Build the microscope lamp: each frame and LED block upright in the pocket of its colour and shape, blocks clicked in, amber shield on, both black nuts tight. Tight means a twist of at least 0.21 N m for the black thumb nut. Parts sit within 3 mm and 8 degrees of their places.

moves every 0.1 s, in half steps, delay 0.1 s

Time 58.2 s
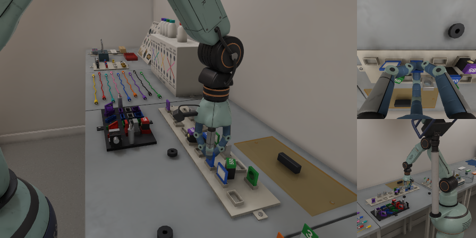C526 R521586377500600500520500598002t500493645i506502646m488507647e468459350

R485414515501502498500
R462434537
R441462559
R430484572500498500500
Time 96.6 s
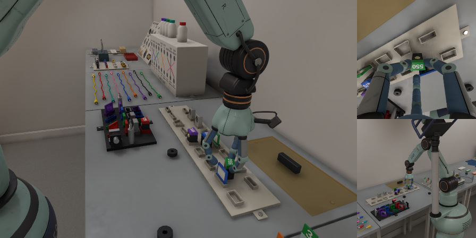C526 R531586369500600500439500421034t500481647i520513647m473516646e474462347

R499452502500498500500
R495442504500486500500
R493444510500472500500
R488462518500456500500
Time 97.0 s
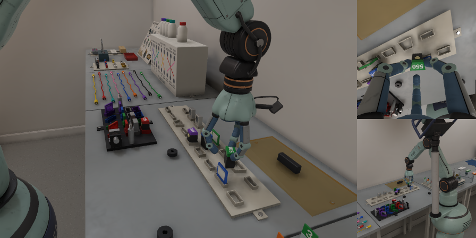C526 R530576370500600500444500417034t500481647i520513647m473516646e469458346

R481482526500444500500
R477494531500440500500
R477498531500438500500
R478498529500440500500
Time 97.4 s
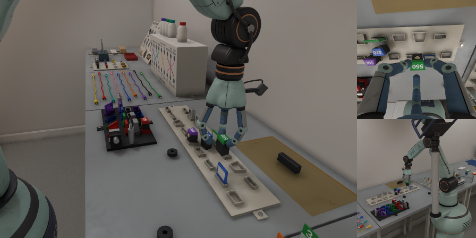C526 R526572375500600500483500401034t500481647i520513647m473516646e465456346

R478498529500440500500
R478500529501440503500
R478500529501440503500
R478500529500440500500
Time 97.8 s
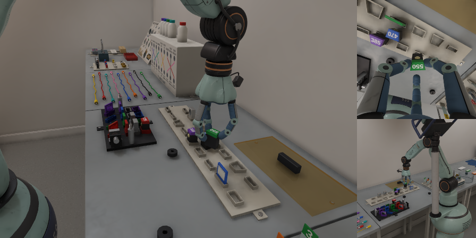C526 R521572381499600500529500404034t500481647i520513647m473516646e463455349

R477500531500440500500
R477500531502438501500
R478500529502438501500
R478500529500440500500
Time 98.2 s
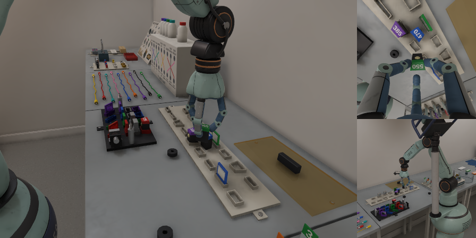C526 R516572388500600500569500427034t500481647i520513647m473516646e461454351

R478500529500440500500
R478500529502440501500
R478500529502438501500
R478498529500438500500
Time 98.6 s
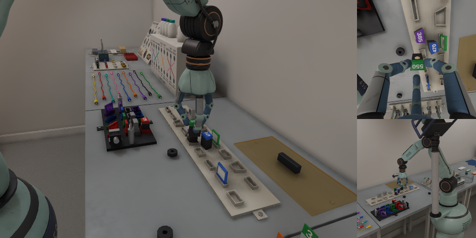C526 R511572394500600500594500466034t500481647i520513647m473516646e459454353

R478498529500440500500
R477500531502440501500
R477500531502440501500
R478500529500440500500
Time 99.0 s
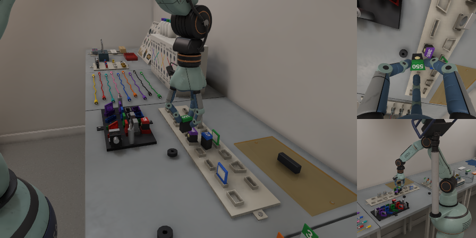C526 R506572400500600500600500506034t500481647i520513647m473516646e457454355

R478500529500440500500
R477502531500438500500
R478504529500438500500
R479508527500440500500
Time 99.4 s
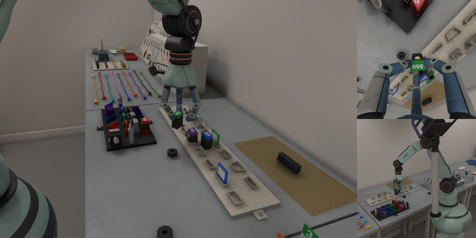C526 R500572407500600500584500555034t500481647i520513647m473516646e455454358

R479512527502440501500
R482520525502438501500
R485526519500438500500
R491532513500440500500
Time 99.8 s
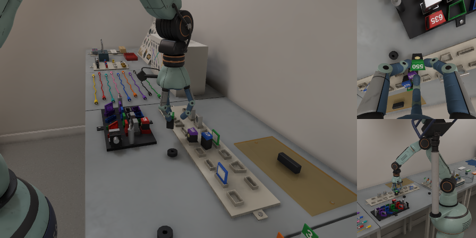C526 R496576412500600500550500587034t500481647i520513647m473516646e455455361

R494536508500444500500
R496546503500466500500
R499550502500488500500
R500536500
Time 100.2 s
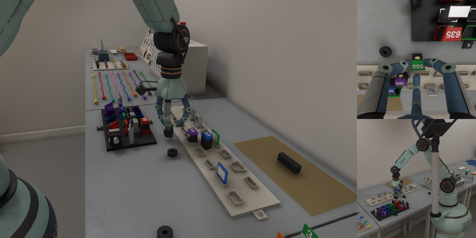C526 R495583414500600500520500598034t500481647i520513647m473516646e457459366

R500516500
hold
Rt500500499i499497499
Rt500501499i499496498
R500502500i499494498
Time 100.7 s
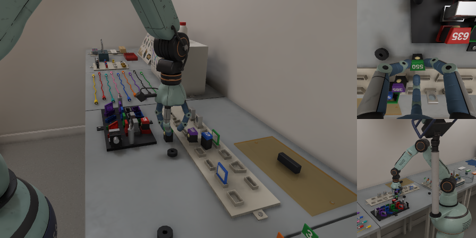C526 R495588414500600500519500598035t500480647i521513647m473516646e459461368

Rt500489499i505500499m499500500
Rt500490498i509503500
Ri509505500
Rt500493500i505505501
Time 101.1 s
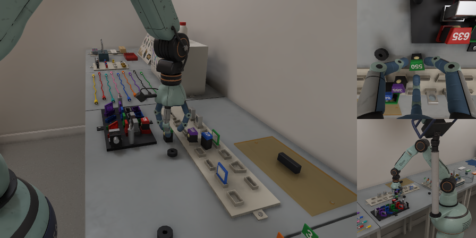C526 R495589414500600500520500598044t500471645i526514646m473516646e459461368

R500500500t500497501i500502500
Ri498500500
Rt500501501
Ri499499500
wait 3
R498500499t500505500i496497500m504498500
R495498497
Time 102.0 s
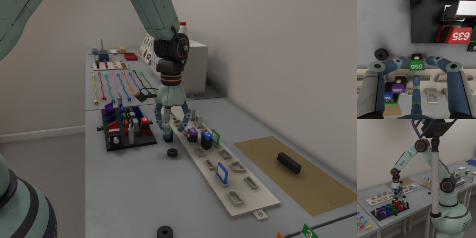C526 R495589414500600500520500598048t500468647i528516647m473516646e459461368

R495498497t500505500i496498500
R494498499t500505500i496498500m504498500
Rt500505500i496498500m504498500
Rt500505500i496498500
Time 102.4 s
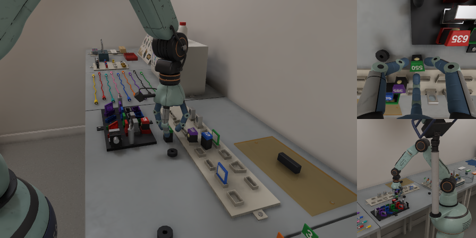C526 R494588413500600500520500598039t500473646i524514647m476514646e459461368

Rt500505500i496498500m504498500
Rt500505500i496498500m504498500
Rt500499500i500499500m504498500
Rt500499500m504498501
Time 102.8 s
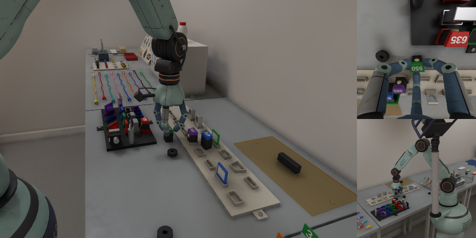C526 R494588413500600500520500598028t500479647i520512647m481511646e458461368

Rm504498500
Rm504497500
Rm505497500
Rm504497500
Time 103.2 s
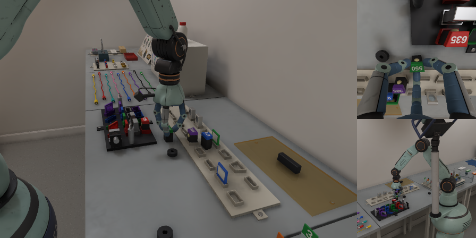C526 R494588414500600500520500598026t500478647i520512647m485509647e458461368

Rt500505499i494497498m505497498
Rt500513495i484491493m513492492
Rt500519490i476487486m522488484
Rt500518491m521488485
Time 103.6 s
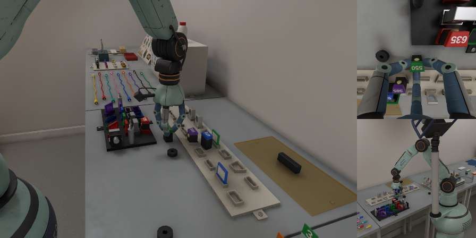C526 R494588413500600500520500598022t500479647i519511647m488507647e458461368

R500496500t500516492i480487488m519490487
R500476500m518490488
R500452500
R498428504
